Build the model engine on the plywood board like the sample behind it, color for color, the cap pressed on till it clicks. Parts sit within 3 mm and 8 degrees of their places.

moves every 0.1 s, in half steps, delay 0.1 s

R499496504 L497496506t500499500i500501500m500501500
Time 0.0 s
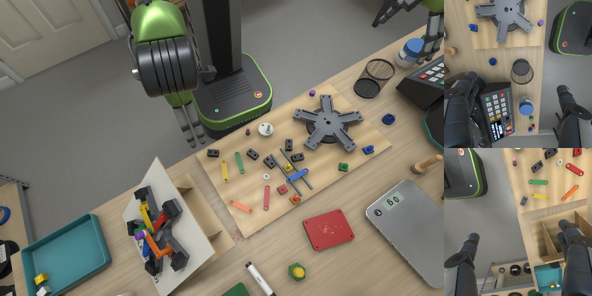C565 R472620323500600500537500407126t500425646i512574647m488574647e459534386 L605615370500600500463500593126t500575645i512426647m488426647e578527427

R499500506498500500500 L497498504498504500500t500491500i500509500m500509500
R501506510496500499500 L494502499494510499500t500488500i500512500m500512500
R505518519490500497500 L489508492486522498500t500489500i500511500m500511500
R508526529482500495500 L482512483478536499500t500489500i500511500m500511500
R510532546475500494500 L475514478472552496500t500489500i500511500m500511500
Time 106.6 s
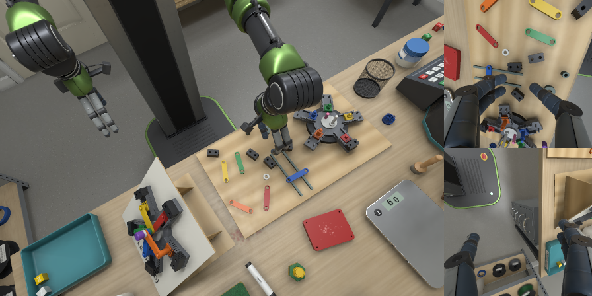C565 R411634336515596475547471417126t500425646i512574647m488574647e370560409 L521650318508598481445520581038t500528646i512473647m488473647e500576395

L442550498520454515500
L468558495525474512500
L486550496523486509500
L494530497515496506500
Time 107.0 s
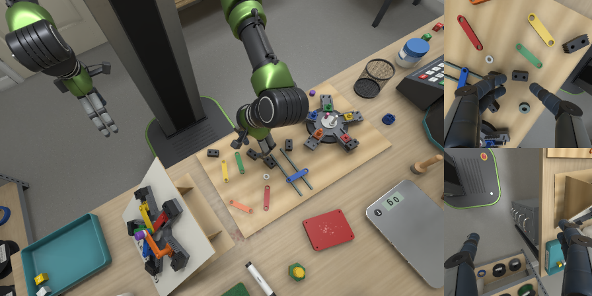C565 R411634336515596475547471417126t500425646i512574647m488574647e370560409 L512658318503600493425507566038t500528646i512473647m488473647e500575391

hold
L500504502502500500500
L499500504
hold
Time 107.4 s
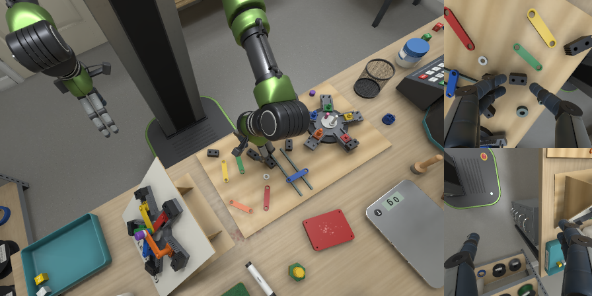C565 R411634335515596475547471417126t500425646i512574647m488574647e370560409 L512661318502600498424502565038t500528646i512473647m488473647e502574385

hold
hold
L500506500
L500512502
L500522502
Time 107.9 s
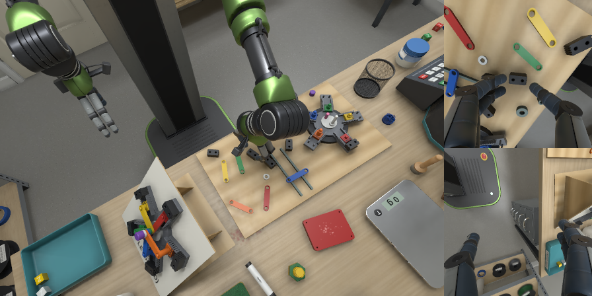C565 R411634336515596475547471417126t500425646i512574647m488574647e370560409 L512661318502600498424502565038t500528646i512473647m488473647e502574385

L500526502
L502526500
L500520500
L500512502
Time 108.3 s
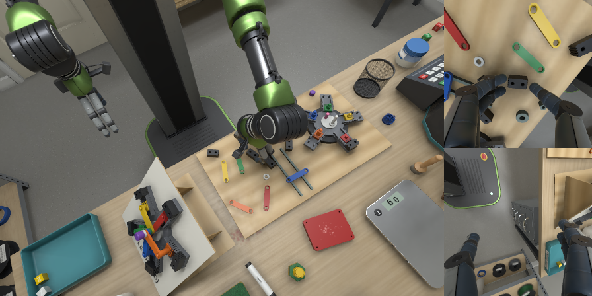C565 R411634336515596475547471417126t500425646i512574647m488574647e370560409 L512665318502600499424502565038t500528646i512473647m488473647e503573383

L500506502
hold
Lt500495500i500506500m500505500
Lt500494500m500506500
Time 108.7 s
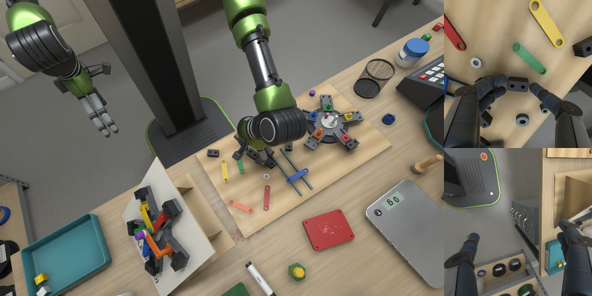C565 R411634336515596475547471417126t500425646i512574647m488574647e370560409 L512667318502600498424502565038t500528646i512473647m488473647e503572382

Li500506500
Lt500494500i500507500m500506500
Lt500498499i500503499m500502499
Lt500495498i500504498m500503499
